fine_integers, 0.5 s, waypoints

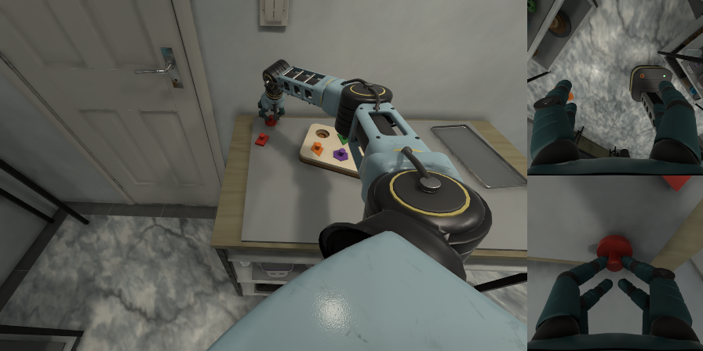R 616 -565 52, 36 -25 -90, 57 82 0, 12, tips 19 -15 131, 19 14 131, -19 12 130, -19 -11 130. L 382 421 246, 0 0 -100, 0 -100 0, 112, tips 19 66 131, 19 -66 131, -19 -66 131, -19 66 131. Base. Head -43 51. Camera 109 -52 551, 46 -43 -78, -68 -73 0
61551,-56481,5208,8145,25778,-1894,1242,1853,-1453,13057,1857,1409,13072,-1857,1171,13003,-1857,-1129,12957,38201,42097,24644,31413,2,-34,11170,1855,6609,13105,1857,-6604,13106,-1857,-6603,13107,-1857,6614,13101,0,0,0,-7528,8919

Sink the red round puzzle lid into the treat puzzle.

54593,-58975,11783,8152,25844,-1877,0,1853,-1139,12977,1857,985,12940,-1857,1175,12982,-1857,-1071,12882,38170,42121,24651,31409,-2,-17,11170,1855,6609,13105,1857,-6604,13106,-1857,-6603,13107,-1857,6614,13101,9,12,2,-7526,8919
